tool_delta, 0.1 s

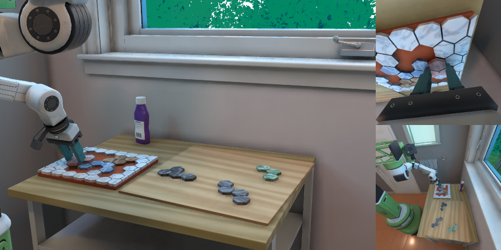R -358 455 1302, 19 89 41, -91 0 42, 37. Base. Camera 496, -1 27 96, 100 2 0

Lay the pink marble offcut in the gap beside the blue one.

R501500503500506500488 B500500500
